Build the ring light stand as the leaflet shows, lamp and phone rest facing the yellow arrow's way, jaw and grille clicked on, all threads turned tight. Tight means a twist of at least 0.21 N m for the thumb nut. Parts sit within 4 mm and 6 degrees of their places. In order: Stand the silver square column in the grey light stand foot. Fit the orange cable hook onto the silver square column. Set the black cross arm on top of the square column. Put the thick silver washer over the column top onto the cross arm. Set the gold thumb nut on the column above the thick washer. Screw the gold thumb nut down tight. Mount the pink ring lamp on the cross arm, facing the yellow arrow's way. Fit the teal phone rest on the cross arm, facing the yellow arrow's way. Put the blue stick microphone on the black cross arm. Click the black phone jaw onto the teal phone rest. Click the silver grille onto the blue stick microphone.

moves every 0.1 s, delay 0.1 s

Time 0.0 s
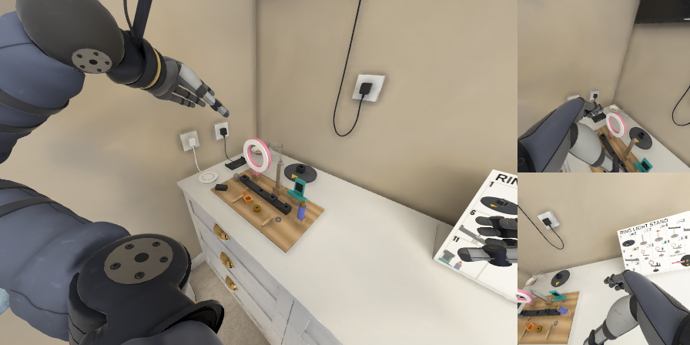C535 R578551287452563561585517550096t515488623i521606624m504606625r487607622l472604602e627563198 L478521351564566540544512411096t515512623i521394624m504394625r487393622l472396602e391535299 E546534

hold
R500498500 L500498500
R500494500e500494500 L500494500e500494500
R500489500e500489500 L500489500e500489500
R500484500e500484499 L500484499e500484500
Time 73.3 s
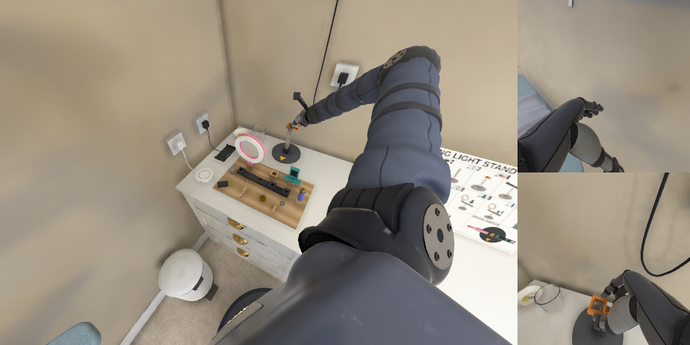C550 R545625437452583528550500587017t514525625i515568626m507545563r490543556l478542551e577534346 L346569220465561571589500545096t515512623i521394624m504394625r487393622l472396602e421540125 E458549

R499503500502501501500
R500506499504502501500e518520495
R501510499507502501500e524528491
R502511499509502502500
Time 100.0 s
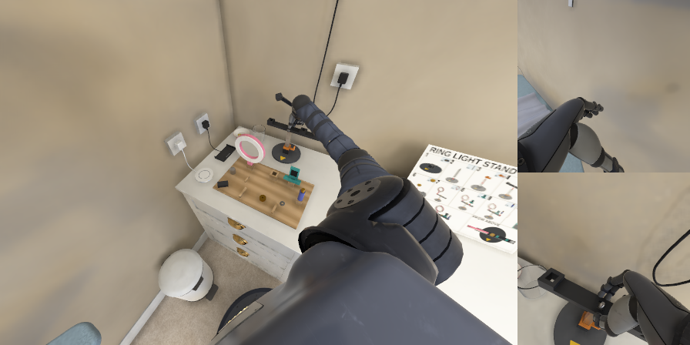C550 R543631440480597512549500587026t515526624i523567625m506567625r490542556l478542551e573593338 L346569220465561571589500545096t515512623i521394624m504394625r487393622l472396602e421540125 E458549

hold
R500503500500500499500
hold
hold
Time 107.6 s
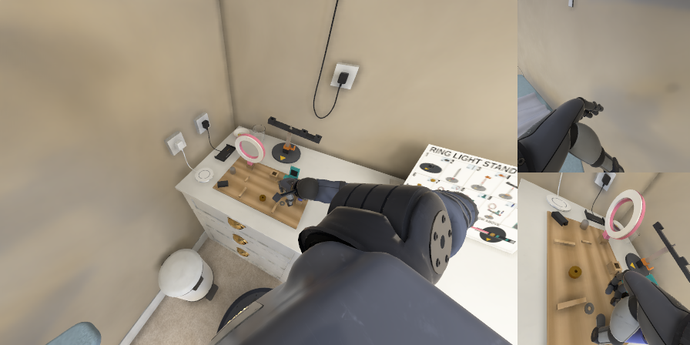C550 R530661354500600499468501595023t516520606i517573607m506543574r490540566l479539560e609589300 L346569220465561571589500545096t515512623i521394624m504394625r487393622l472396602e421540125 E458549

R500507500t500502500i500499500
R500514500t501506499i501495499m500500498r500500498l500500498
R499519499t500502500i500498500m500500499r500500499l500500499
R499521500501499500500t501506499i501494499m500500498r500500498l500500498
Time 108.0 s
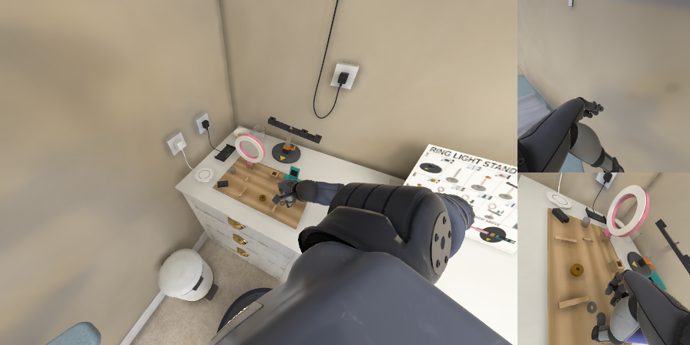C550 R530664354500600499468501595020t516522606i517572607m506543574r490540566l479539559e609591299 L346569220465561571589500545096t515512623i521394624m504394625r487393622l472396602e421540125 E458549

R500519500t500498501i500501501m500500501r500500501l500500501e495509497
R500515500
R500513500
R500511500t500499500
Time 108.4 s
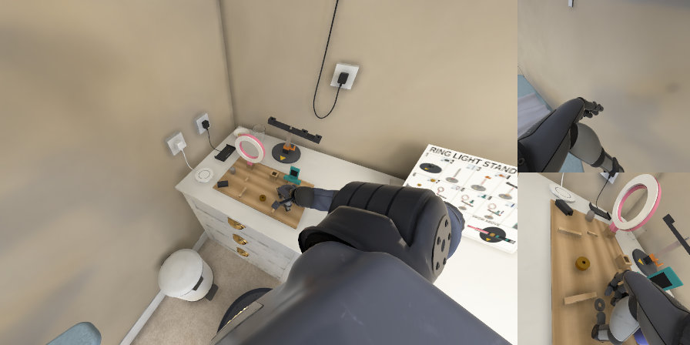C550 R530673354500600500467500594018t517523607i517570608m506543574r490540565l478539559e606596297 L346569220465561571589500545096t515512623i521394624m504394625r487393622l472396602e421540125 E458549

hold
R500501500
hold
Ri499501500
Rt500504500i500496500
Rt500505500i500495500
hold
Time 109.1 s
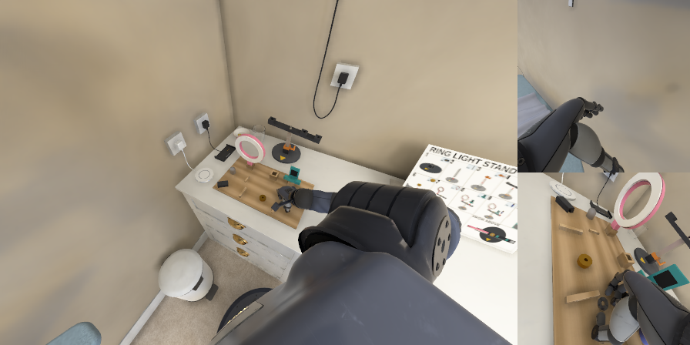C550 R530675354500600500467500594019t517523607i517571608m506543574r490540566l478539560e606598296 L346569220465561571589500545096t515512623i521394624m504394625r487393622l472396602e421540125 E458549

Ri501495500
Rt501502500i501495500
Ri501495500
Rt500503500i500495500
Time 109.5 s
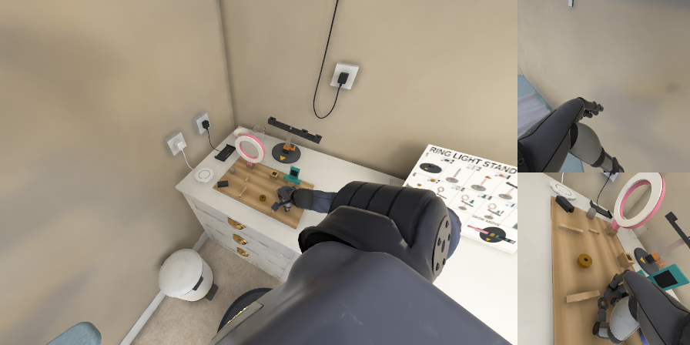C550 R530675354500600500467500594011t517528607i518564608m506543574r490540566l478539560e605598296 L346569220465561571589500545096t515512623i521394624m504394625r487393622l472396602e421540125 E458549

R500501500t500503500i500495500
Rt500500499i500499499
Rt501503498i501497498m500500498r500500498l501500498
Rm500500497r500500497
Rt500504498i500496498m500500497l501500497
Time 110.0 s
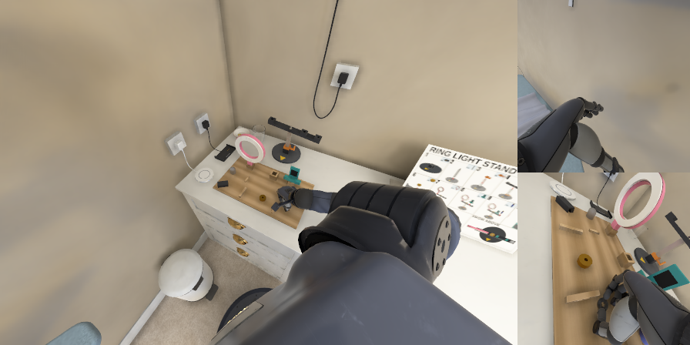C550 R530675354500600500467500594009t518529607i518562608m506543573r490540565l479539559e605598297 L346569220465561571589500545096t515512623i521394624m504394625r487393622l472396602e421540125 E458549

Rm500500497r500500497
Rm500500497r500500497l500500498
Rm500500497r500500497l500500498
R500500500
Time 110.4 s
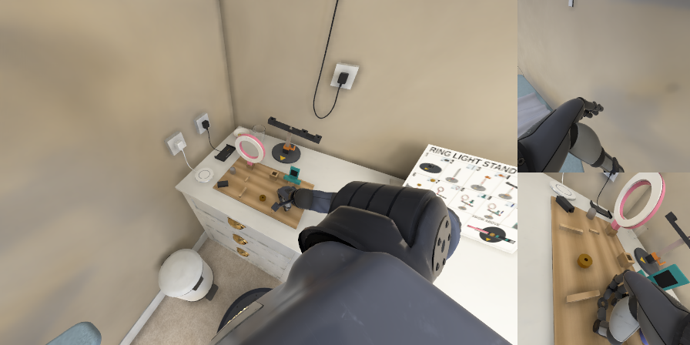C550 R530675354500600500467500594008t518530607i518563608m506543569r490540561l479539556e606598297 L346569220465561571589500545096t515512623i521394624m504394625r487393622l472396602e421540125 E458549

R500497500m500500497r500501498l501501498
R500494500
R500491500
R500489500m500501498r499501499l500501499
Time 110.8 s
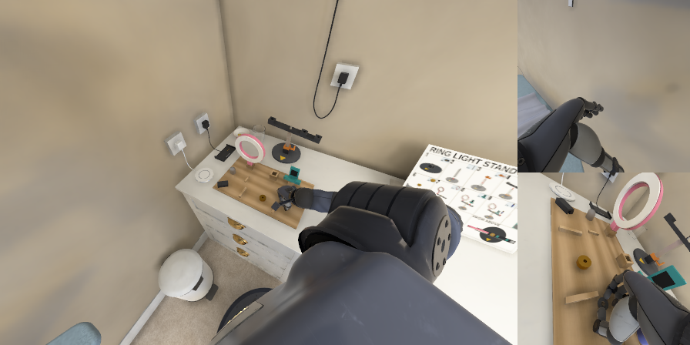C550 R530674354500600500467500594008t518530607i518563608m506543566r490541559l479540554e606597297 L346569220465561571589500545096t515512623i521394624m504394625r487393622l472396602e421540125 E458549

R500487500
R500487501
R500492500i501494498r500501499l500500499
hold
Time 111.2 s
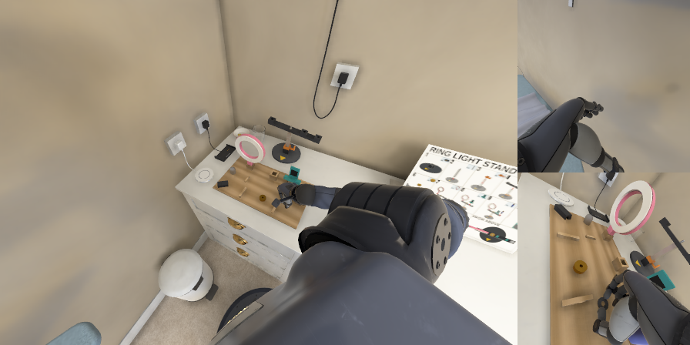C550 R530669354500600500467500594009t518530607i518563608m506544564r490541558l479541553e607594298 L346569220465561571589500545096t515512623i521394624m504394625r487393622l472396602e421540125 E458549

hold
R500494503500501500500
R501487508500503500500
R503479517500506501500
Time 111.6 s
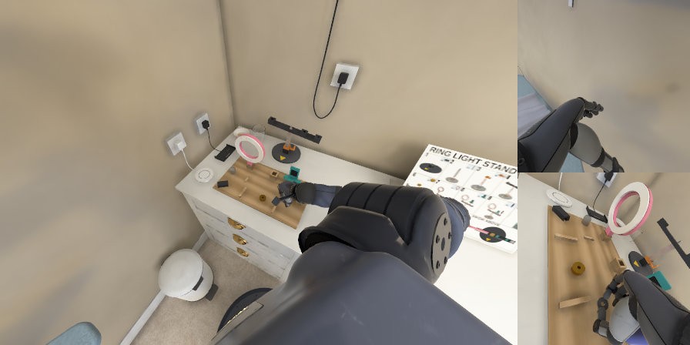C550 R530666355500600500468500595009t518530607i518563608m506544564r490542557l478541552e608593298 L346569220465561571589500545096t515512623i521394624m504394625r487393622l472396602e421540125 E458549

R505471526499508501500e501486517
R505465532499510501500e500483522
R505462534500511501500e498485521
R506461535500511501500e497487519
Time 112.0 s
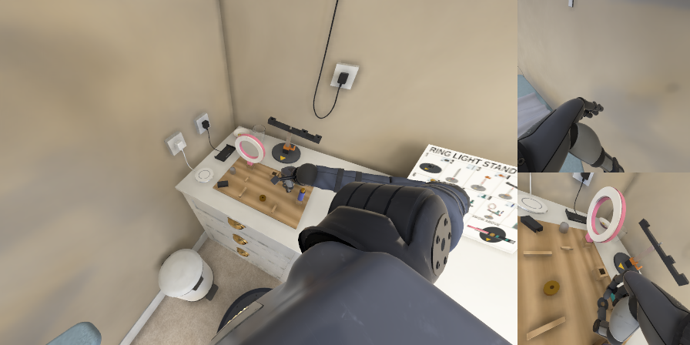C550 R532653367498600500481500598009t518530607i518563608m506544564r490542557l478541552e608588305 L346569220465561571589500545096t515512623i521394624m504394625r487393622l472396602e421540125 E458549

R506461535500512501500e495488520
R506462535500512501500e494487522
R506462535500512501500e493485523
R506463536500514501500t498502498
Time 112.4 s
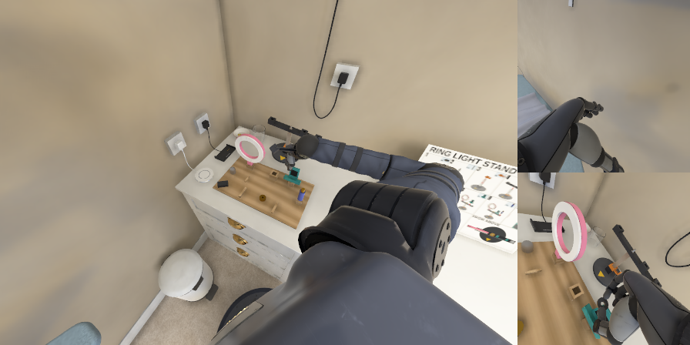C550 R535635383496600500499500600009t518530607i518563608m506544564r490542557l478541552e606582314 L346569220465561571589500545096t515512623i521394624m504394625r487393622l472396602e421540125 E458549

R506464538500514501500
R506466539500513501500
R506470539500511501500
R506480535500508501500
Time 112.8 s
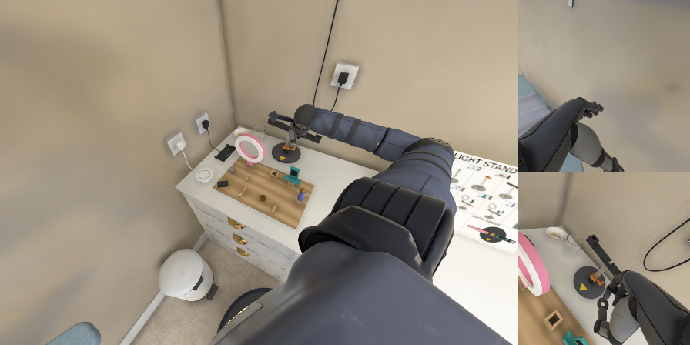C550 R537620400494600500520501598009t517530607i518563608m506544564r490542557l478541552e602573325 L346569220465561571589500545096t515512623i521394624m504394625r487393622l472396602e421540125 E458549

R507489530501506500500
R506493528501506500500e485519509
R505495533501507501500e477539509
R506498542501509501500e466538515
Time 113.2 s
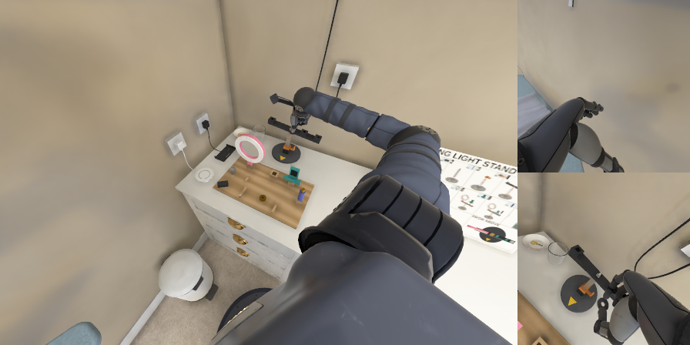C550 R540615412494600501529501596009t517530607i518563608m506544564r490542557l478541552e596569333 L346569220465561571589500545096t515512623i521394624m504394625r487393622l472396602e421540125 E458549

R507502549500510501500
R507505550501511501500
R506511542502510500500
R504519526501508500500
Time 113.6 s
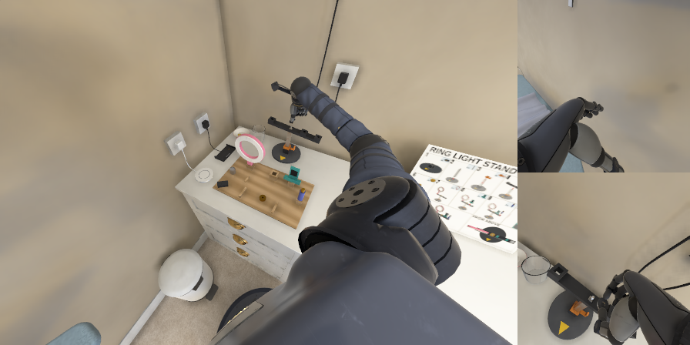C550 R543616434492600502544502590009t517530607i518563608m506544564r490542557l478541552e579582340 L346569220465561571589500545096t515512623i521394624m504394625r487393622l472396602e421540125 E458549

R502523512t500502499i501494497
R501520504502502500500
R501513500
R501506499
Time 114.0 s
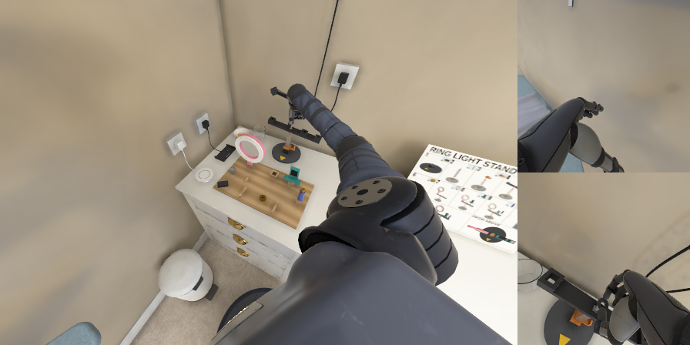C550 R544625439492600503550501587009t517530607i518562608m506544564r490542557l478541552e570585343 L346569220465561571589500545096t515512623i521394624m504394625r487393622l472396602e421540125 E458549

R500502500
hold
hold
hold
R500501500
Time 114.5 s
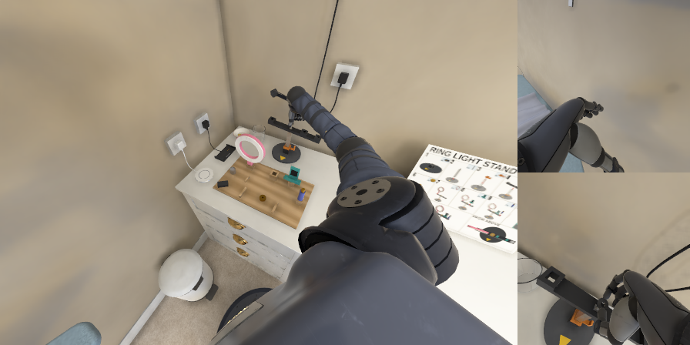C550 R544626439492600504550501587009t517530607i518562608m506544564r490542557l478541552e571586343 L346569220465561571589500545096t515512623i521394624m504394625r487393622l472396602e421540125 E458549

R501503500500500501500
R501505499500500502500
R500505499500500502500
R500505500500500502500
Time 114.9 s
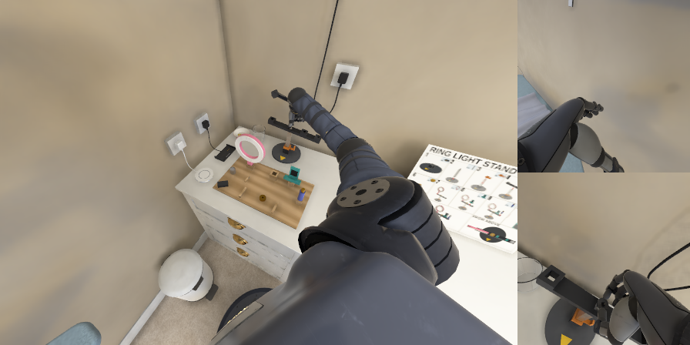C550 R544628439490599504550502587009t517530607i518562608m506544564r490542557l478541552e571586343 L346569220465561571589500545096t515512623i521394624m504394625r487393622l472396602e421540125 E458549

R500506500
R500506500
R500505500
R500505500
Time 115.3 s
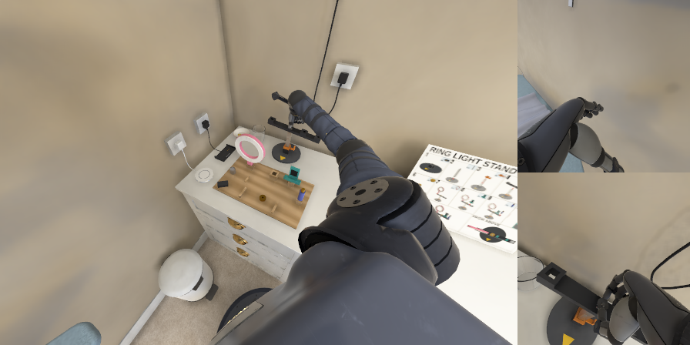C550 R544630439489599504550502587009t517530607i518562608m506544564r490542557l478541552e571587342 L346569220465561571589500545096t515512623i521394624m504394625r487393622l472396602e421540125 E458549

R500506500
R500504500
R500502500
hold
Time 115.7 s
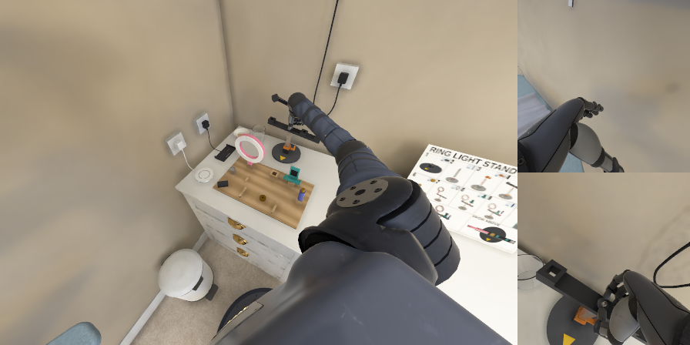C550 R544632439489599504550502587009t517530607i518562608m506544564r490542557l478541552e571588342 L346569220465561571589500545096t515512623i521394624m504394625r487393622l472396602e421540125 E458549

hold
hold
Rt500501499i500497499
Rt499500500i500499500
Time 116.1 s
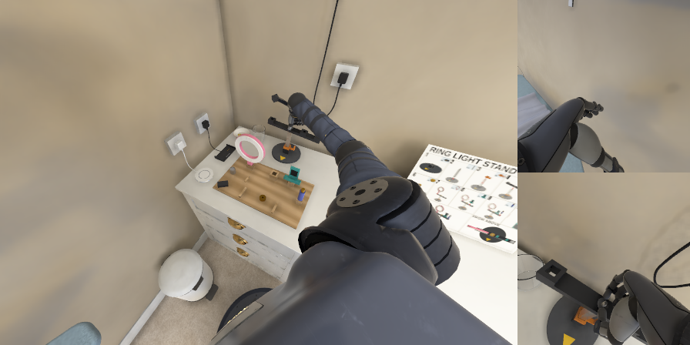C550 R544632439489599504550502587009t517529607i518562608m506544564r490542557l478541552e571588342 L346569220465561571589500545096t515512623i521394624m504394625r487393622l472396602e421540125 E458549

Rt500498500i500502500
Rt500497501i500503500
Rt500495500i499506500m500500501r500500501l500500501
Rt500493499i499508499m500499505r500499504l500499504
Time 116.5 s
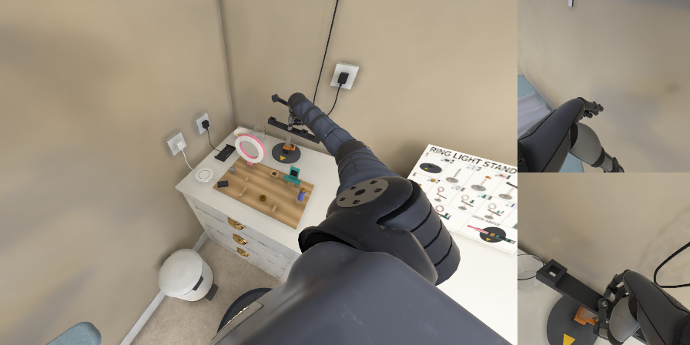C550 R544632439489599504550502587011t517528607i518564608m506544564r490542557l478541552e571588342 L346569220465561571589500545096t515512623i521394624m504394625r487393622l472396602e421540125 E458549

Rt500495499i499507500m500500506l500499503
Rm500500506l500500503
Ri500501500m500500505r500500502l500500502
Rm500500504r500500502
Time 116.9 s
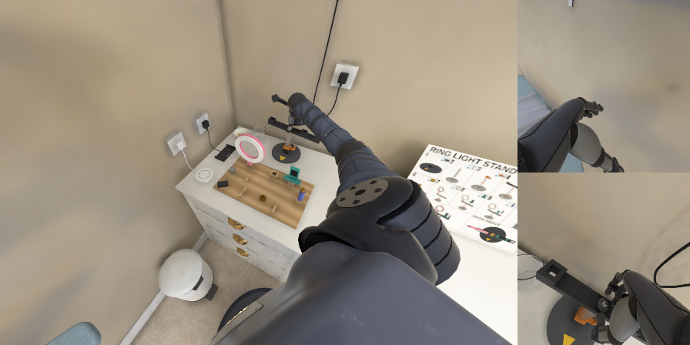C550 R544632439489599504550502587021t517521607i517572608m506544570r490541561l478540556e571588342 L346569220465561571589500545096t515512623i521394624m504394625r487393622l472396602e421540125 E458549

R500496500r500500502l500500502
R501490500m500500501r500500502
R501482498500499500500r500500502l501500501
R500474496500496500500r500500502
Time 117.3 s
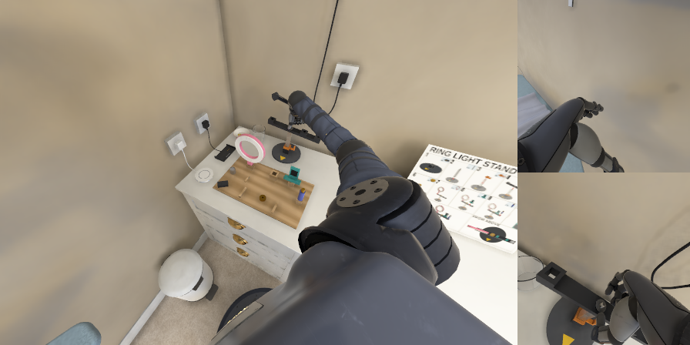C550 R544629439489599504549502587021t517521607i517572608m506544574r490541564l478540558e571587342 L346569220465561571589500545096t515512623i521394624m504394625r487393622l472396602e421540125 E458549

R499475495500494500500l501499501
R498485495500494500500r500499501
R498494496499496500500
hold
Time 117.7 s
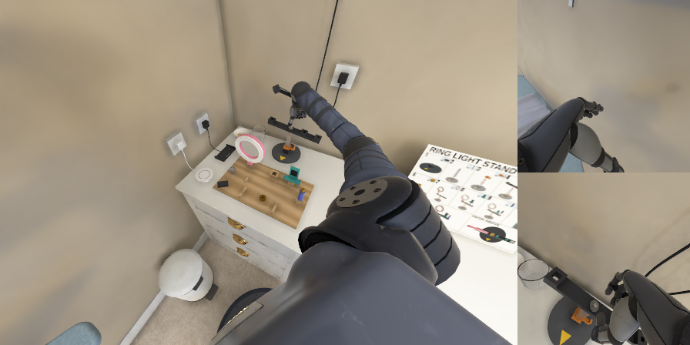C550 R543621437489599503542502591021t517521607i517572608m506544574r490540566l479539559e575584342 L346569220465561571589500545096t515512623i521394624m504394625r487393622l472396602e421540125 E458549

R500499500
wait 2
Rt500500501i500501502m500500501
Rt501495508i500508511m499501512
Rt502484516i501521517m499509532
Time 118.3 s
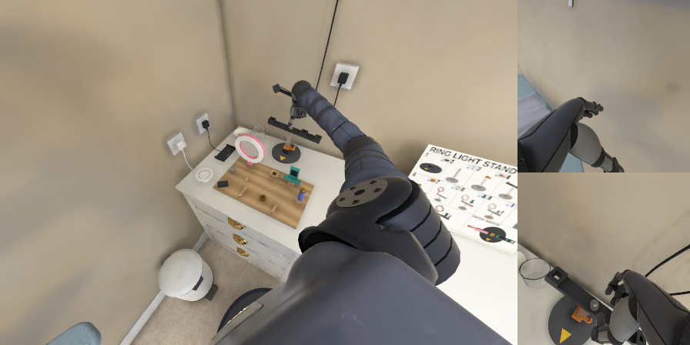C550 R543620437489599502542503591022t517521607i517572608m506544574r490540566l479539559e575584342 L346569220465561571589500545096t515512623i521394624m504394625r487393622l472396602e421540125 E458549

Rt500473515i503528513m499538546
Rt500473507i507523504m501559536
Rt498483500i504508500m501544517
Rt498492499i504504499m501527502
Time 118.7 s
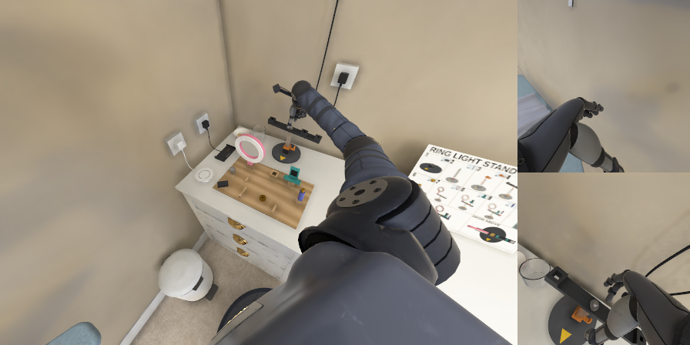C550 R543620437489599502542503591080t518495624i520602625m505578623r490540566l479539559e575584342 L346569220465561571589500545096t515512623i521394624m504394625r487393622l472396602e421540125 E458549

Rm501511500
Rt499499500
hold
hold
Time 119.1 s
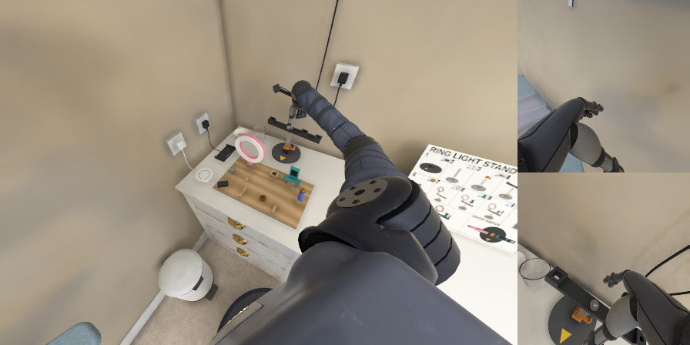C550 R543620437489599502542503591096t516487623i524606624m506605626r490540566l479539559e575584342 L346569220465561571589500545096t515512623i521394624m504394625r487393622l472396602e421540125 E458549

R499498496500497500500t500508501i500487501m500492499
R496495492500494499500t500512501i500484501m500488499
R493491485501490499500t500512501i500486501m500489500
R490489479500486500500t500513500i500488500m500487500e524488491
